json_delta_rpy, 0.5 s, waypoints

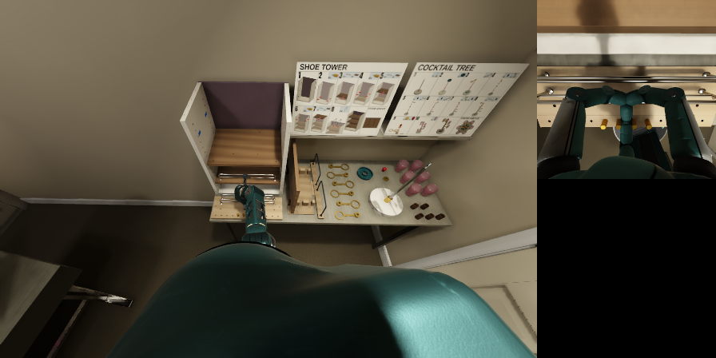R 564 -100 53, 22 -10 -97, -80 -59 -12, 2, tips 0 -7 135, 6 4 136, -11 7 136. Base. Head -23 56. Camera 96 -28 931, 52 -22 -83, -39 -92 0

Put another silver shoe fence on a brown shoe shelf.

{"arm": {"position": {"x": -1.5, "y": 1.0, "z": 48.6}, "rotation": {"roll": -0.4, "pitch": -1.0, "yaw": 0.8}, "grip": 0.00, "thumb": {"thumb_x": 0.0, "thumb_y": 4.5, "thumb_z": -2.9}, "index": {"index_x": -7.5, "index_y": -4.0, "index_z": -5.5}, "middle": {"middle_x": 8.5, "middle_y": -5.0, "middle_z": -5.5}}}
